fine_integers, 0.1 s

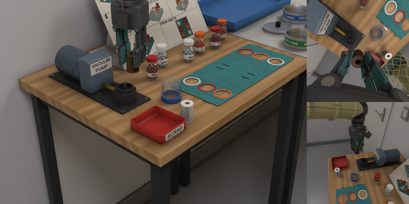R 886 58 160, 1 0 -100, -92 -39 -1, 30. Camera -9 778 697, 65 -57 -51, -67 -74 -3
88566,5811,16044,-26212,17273,-123,2987

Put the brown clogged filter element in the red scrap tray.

83681,6627,16117,-25717,18092,-6,2616
